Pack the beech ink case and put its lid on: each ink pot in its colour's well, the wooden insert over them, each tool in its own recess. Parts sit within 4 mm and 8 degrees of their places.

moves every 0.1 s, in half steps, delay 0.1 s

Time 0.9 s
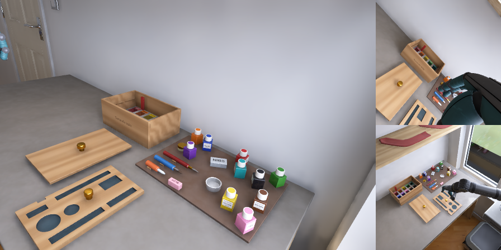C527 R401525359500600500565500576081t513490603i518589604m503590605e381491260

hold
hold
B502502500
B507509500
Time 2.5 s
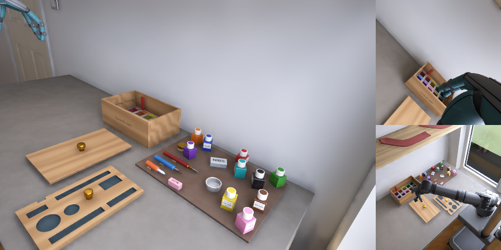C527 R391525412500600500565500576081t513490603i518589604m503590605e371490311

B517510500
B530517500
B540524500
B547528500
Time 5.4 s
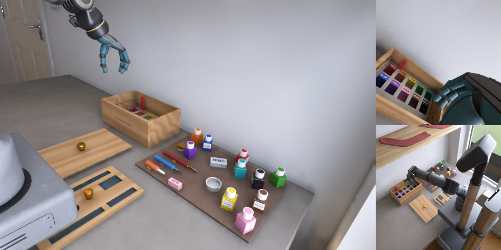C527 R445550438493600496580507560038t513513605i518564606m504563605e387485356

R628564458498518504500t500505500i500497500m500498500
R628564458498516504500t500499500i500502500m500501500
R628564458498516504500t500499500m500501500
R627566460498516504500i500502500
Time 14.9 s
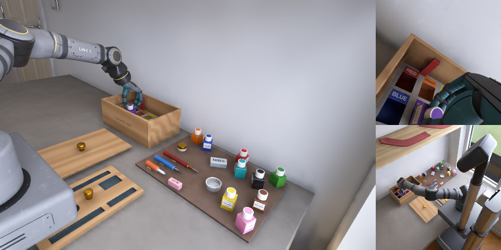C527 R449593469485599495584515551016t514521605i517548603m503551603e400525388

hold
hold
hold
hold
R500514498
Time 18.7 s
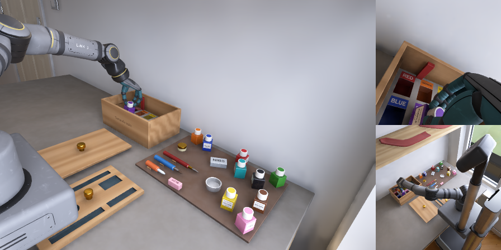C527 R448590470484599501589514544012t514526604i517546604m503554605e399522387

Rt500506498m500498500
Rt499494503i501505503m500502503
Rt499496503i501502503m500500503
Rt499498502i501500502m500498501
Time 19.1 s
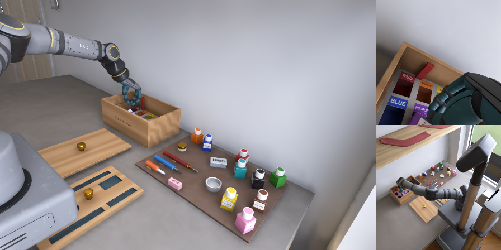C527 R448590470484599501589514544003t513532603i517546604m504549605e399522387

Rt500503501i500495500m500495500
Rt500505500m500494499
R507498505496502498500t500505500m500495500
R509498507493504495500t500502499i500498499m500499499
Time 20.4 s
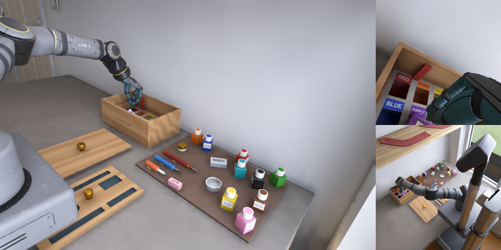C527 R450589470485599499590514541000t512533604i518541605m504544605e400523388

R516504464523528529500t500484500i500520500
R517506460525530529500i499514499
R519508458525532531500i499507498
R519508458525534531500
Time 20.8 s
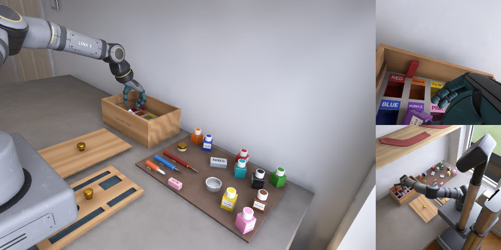C527 R451588466474596511592521532032t513517605i518560607m504563605e399517386

R517508458525534531500
R517508460525532531500
R515508461523530529500
R514506467519526524500
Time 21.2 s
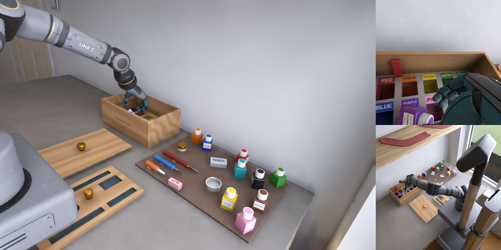C527 R453590460461586533592535518038t512514604i517564605m504565605e400509383

R511504477514518518500
R506502487
hold
hold
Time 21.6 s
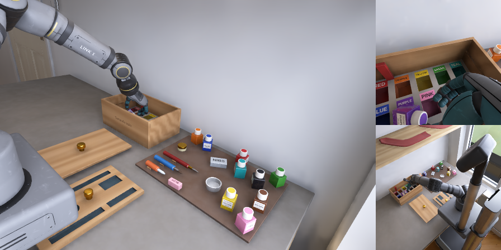C527 R455590456457578545590543511038t512514604i517565605m504565605e404504381

hold
hold
R495512505504498502500
R489524511508496503500e499516508
R484534516508496503500e488530513
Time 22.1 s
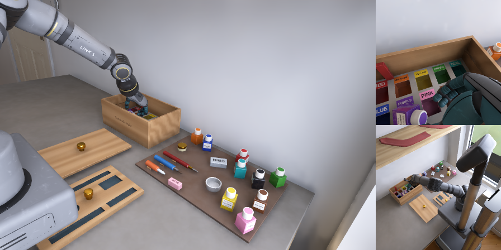C527 R454591456456578546589544511038t512514604i517565605m504565605e404504381

R482532518e480538514
R486524515e481532510
R493514507502500500500
hold
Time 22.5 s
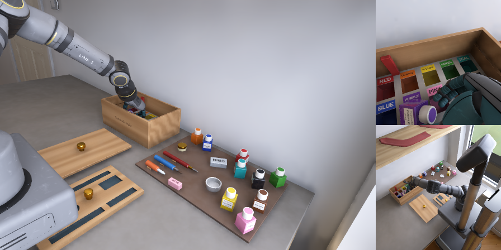C527 R452596459455576547589544514038t512514604i517565605m504565605e402509384

R500500500
hold
hold
Rt500506500i500496500m500496500
hold
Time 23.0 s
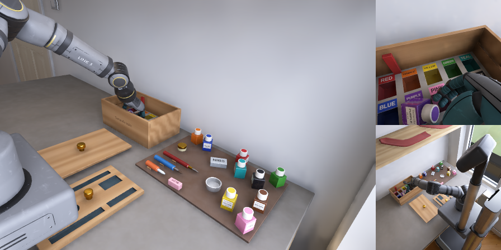C527 R451596459455575548589544514038t512514604i517564605m504565605e401510384

Ri500496500m500496500
Rt500505500i500496500m500496500
Rt500504500i500496500m500496500
Rt500504500i500496500m500496500
Rt500504500i500496500m500496500
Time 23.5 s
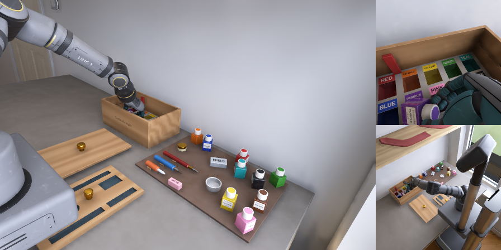C527 R451596459455575548589544514024t513522605i517558605m504559605e401510384

Rt500504500i500496500m500496500
Rt500499500i501500500m500496500
Rt500503499i500499500m499500500
Rt501509497i500496498m500499499
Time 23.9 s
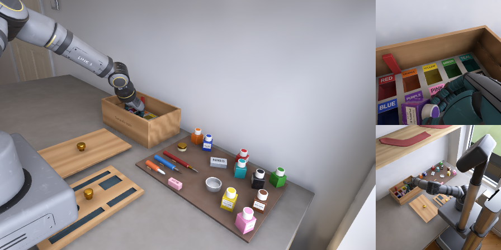C527 R451596459455575548589544514020t513523605i518556605m504555605e401509384

Rt501515496i499492498m500498499
R502490498t501514496i500492498m500496498
R502476498
R502464500i500491497m500495498
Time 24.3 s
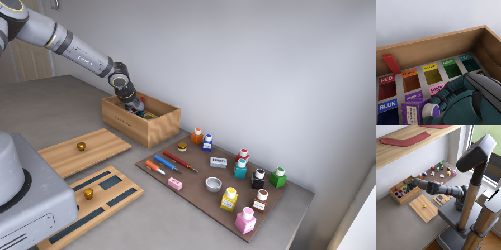C527 R451596459455575548589544514018t513525604i518556605m503556605e401509384

R500458502500498500500
R500462504497492494500t501512497
R500472504493482487500
R499482506490472479500
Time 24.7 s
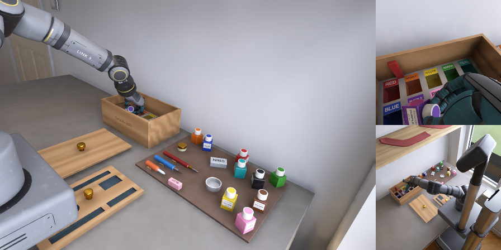C527 R451591460455576547589544515017t513525604i518555605m503555605e400507382

R499488508489466475500
R497492510487462472500
R495494509485460470500
R495496511485458470500
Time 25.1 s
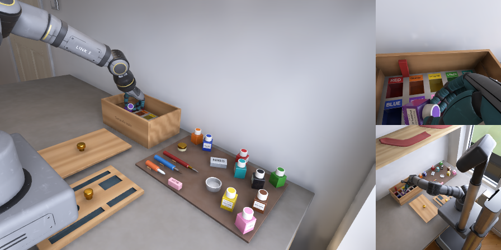C527 R451589461458584535590534527017t512525604i518555605m503555605e399508382

R495496511485458470500
R497496512485460470500
R497496512485460470500
R495496509485460470500
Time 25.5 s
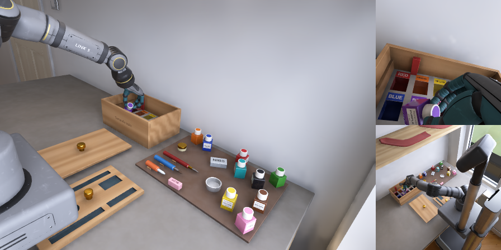C527 R450588462466592519586522545017t512525604i518555605m503555605e398511383

R495496509485458470500
R493496509486458468500
R493496511486458468500
R493496511485460470500
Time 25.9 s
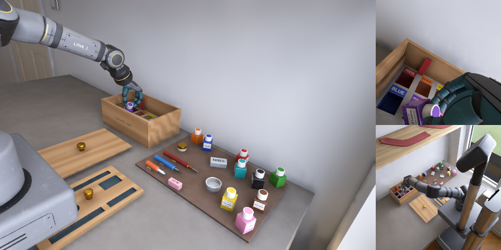C527 R449588463480598504577513562017t512525604i518555605m503555605e396513384

R495496509485460470500
R493496509485460470500
R493496509485460470500
R493498509485458470500
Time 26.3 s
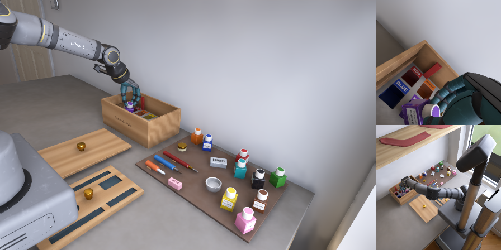C527 R449588465497600493564507577017t512525604i518555605m503555605e395515384

R493498509485458470500
R493500509485460470500
R493498509485460470500
R493498507485460470500
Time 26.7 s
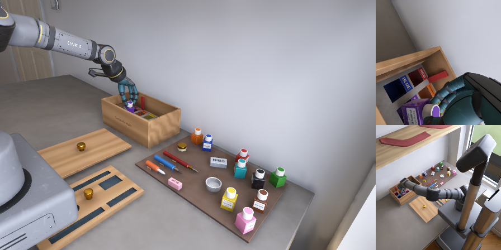C527 R448588466515598486546506589017t512525604i518555605m503555605e393516384

R493498507485460470500
R493498505489466475500
R496498504494478483500
hold
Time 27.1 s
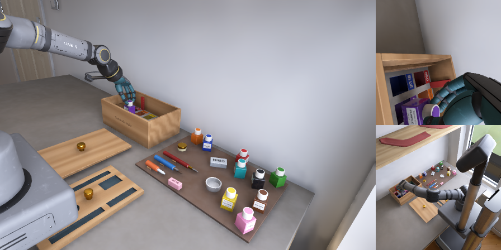C527 R447587467534593484527507596017t512525604i518555605m503555605e392517383

hold
hold
hold
R502504498502504502500
R504508496504506502500
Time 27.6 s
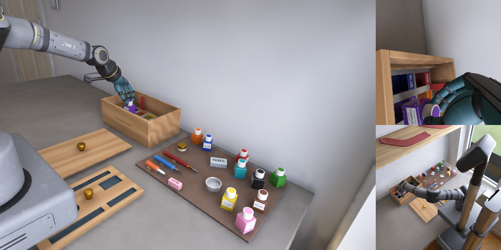C527 R447587468538591484522507597017t512525604i518555605m503555605e391517383

R504516496
R502522496502504500500
R502526498
R500526498
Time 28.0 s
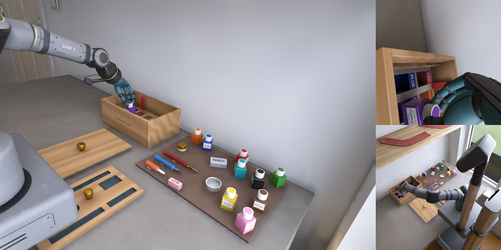C527 R447590467537592485525506597017t512525604i518555605m503555605e391518383

R502528500
R502530498
R502530500
R502528498
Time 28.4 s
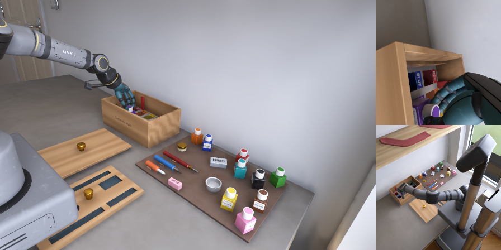C527 R447594467537592484526506596017t512525604i518555605m503555605e391521384

Rt501513496i499493499m501496499
R500510498
hold
hold
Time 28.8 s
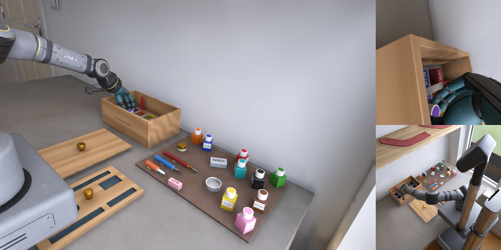C527 R447598467537592485526506597018t512525604i518555605m504556605e391523385

hold
R502500500
Rt501506498i500496499m500498499
Rt501500500i501500500m500499500
Rt500499500i500501500m500501500
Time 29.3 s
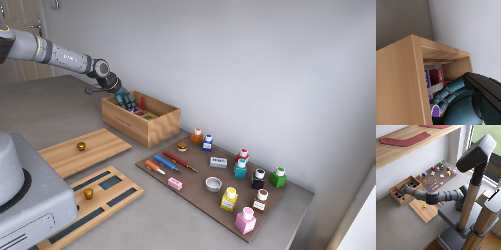C527 R447598467537592485525506597018t512525604i518555605m504556605e391523385

Rt500499500i500502500m500502500
Rt500499500i499503500m500503500
Rt500498500i500503500m500503500
Rt500495500i500504500m500504500
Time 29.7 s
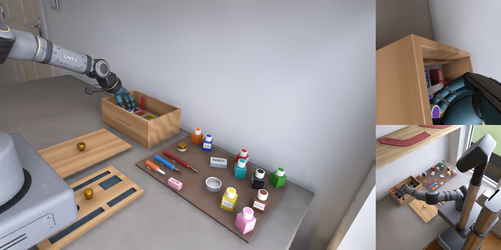C527 R447598467537592484526506597022t513523605i518557606m504557605e391523385

Rt500496500m500502500
hold
hold
R502488498
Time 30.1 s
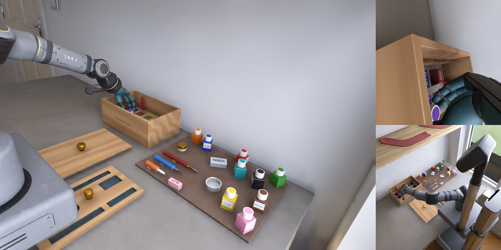C527 R447598467537592484525506597030t512518605i518561606m504560605e391523385

R502468498
R515448494
R536436486
R557440478504504502500
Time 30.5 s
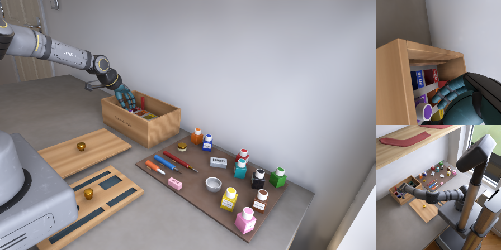C527 R448593467537592485525506597030t512518605i518561606m504560605e391521384

R569452474507512505500
R568468474513522510500
R561478477516530514500
R555484478520536516500
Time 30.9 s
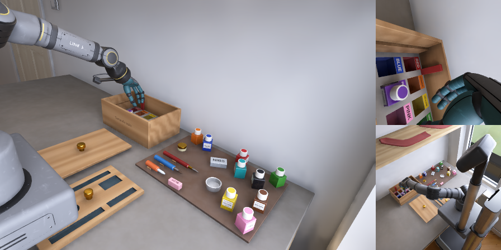C527 R458586463533593486532502595030t512518605i518561606m504560605e395514383

R555488478524538519500
R557488476524540519500
R564490473524542519500
R570488472524542519500
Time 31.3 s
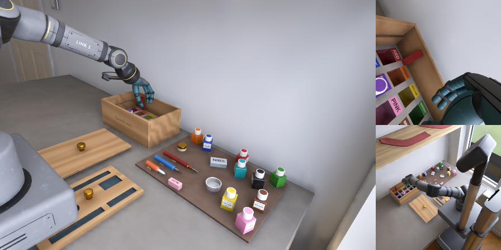C527 R466584460521597493551495586030t512518605i518561606m504560605e398511383

R578488469524542519500
R585488466526540519500
R589488464526540519500
R589486464526540519500
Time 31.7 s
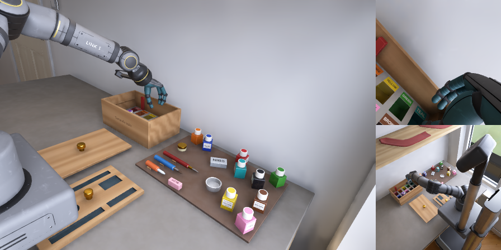C527 R477583455511599503570491571030t512518605i518561606m504560605e403509384

R589488462524542519500
R587488464524542519500
R583490465524542519500
R576492467524540519500
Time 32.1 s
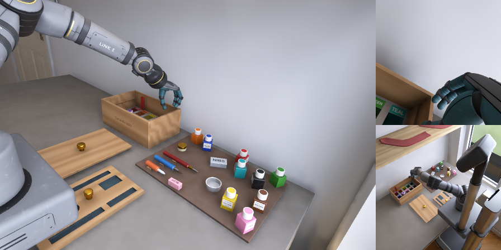C527 R491581450502599515585490552030t512518605i518561606m504560605e411506384

R570494470524540519500
R564496471524540519500
R557498474524542517500
R553500476524540517500
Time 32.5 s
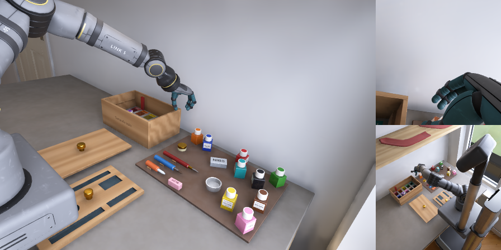C527 R501580446497596528595494531030t512518605i518561606m504560605e417506384

R551502476522536517500
R557512474517528512500
R568526472511518507500e545524507
R563542475e547534510
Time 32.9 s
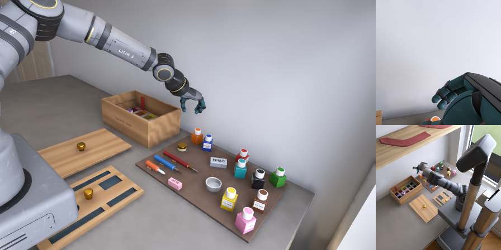C527 R509581442496592539599499513030t512518605i518561606m504560605e421508385

R544558481
R525554489
R511538493
hold
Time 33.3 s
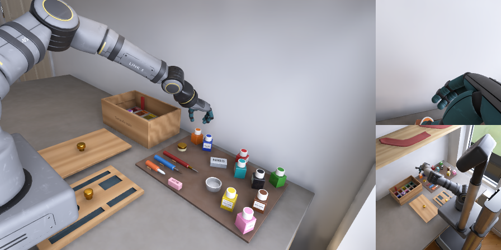C527 R516588439496591541599500510030t512518605i518561606m504560605e428513386

hold
R500500500
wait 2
R500514500t500497500i500502500m500503500
R500530502500498502500
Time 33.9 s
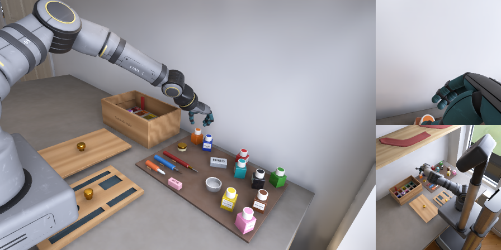C527 R516590439496591541599500510030t512518605i518561606m504560605e429514386

R500544500
R502544500
R502532498
hold
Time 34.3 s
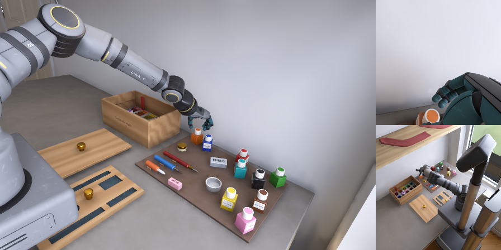C527 R516596439495591540599501511035t512516605i518563606m504563605e430516387

hold
R500502500
hold
hold
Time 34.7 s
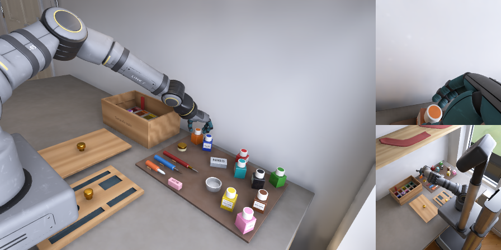C527 R516598439495591541599501511035t512516605i518563606m504563605e431518387

hold
hold
hold
R500500498
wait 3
Rt500504500i500496500m500497500
Rt500506500i500494500m500495500
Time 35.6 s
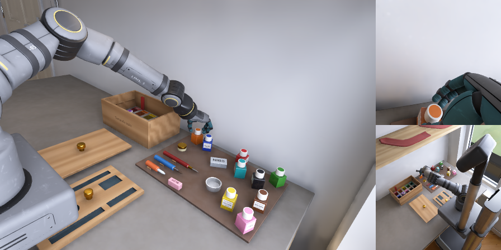C527 R516598439495591541599501511035t512516605i518563606m504563605e431518387

Ri500494500m500495500
Rt500505500i500494500m500495500
Rt500505500i500494500m500495500
Ri500494500m500495500
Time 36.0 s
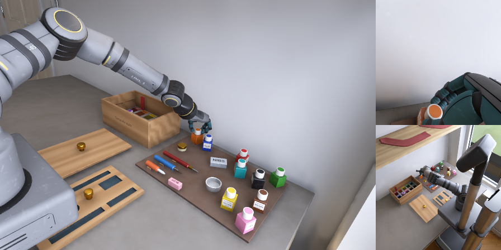C527 R516598439495591541599501511022t512522605i518556606m504557605e431518387

Rt500502500i500497500m500495500
Rt501504499i500496499m500499500
Rt501510497i499494498m500498499
Rt501515496i499491497m500497498
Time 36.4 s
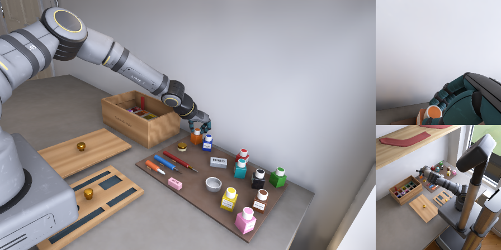C527 R516598439495591541599501511019t512522605i518553606m503555606e431518387

R500494500t501514496
R500472500t501514496i500490497m500495498
R500442500
R500410498t501510498i500492498m500496499
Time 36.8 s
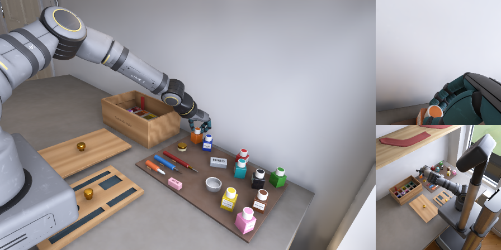C527 R516596440495591541599501511017t512524604i518552606m503555605e431517387

R498388500i499493498
R489378505t501511497m501495499
R474378515t502513496i499492497m501495498
R450394530498498500500t502514496i499491497
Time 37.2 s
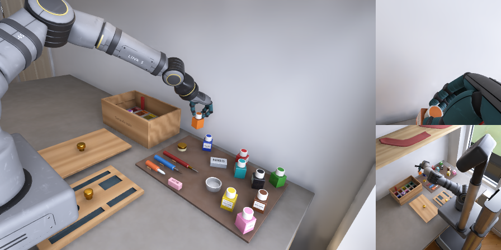C527 R515579440495591541599501511017t512524605i518552606m503555606e426511385

R426414546498494500500
R404440559500488500500m500495498
R389464570500486500500
R383484575500484500500
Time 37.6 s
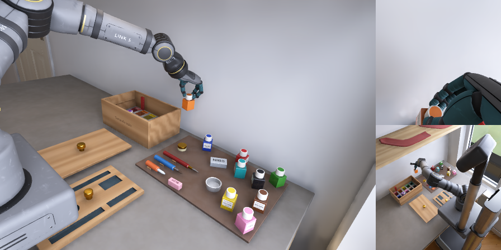C527 R504567448494591540599500515016t512524605i518552606m504555605e417506384

R378498576500484500500
R378504576500486500500
R376508576500486500500
R378508576500484500500
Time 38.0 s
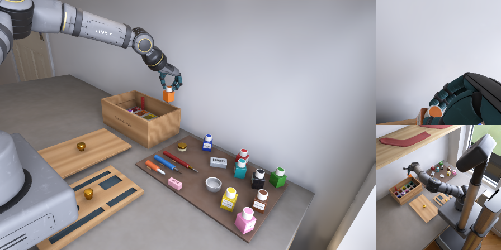C527 R485566460491592539597500523016t513524605i518552606m503555605e406508384

R383510573500482500500
R396510566502484500500
R411512556
R426514546500494500500
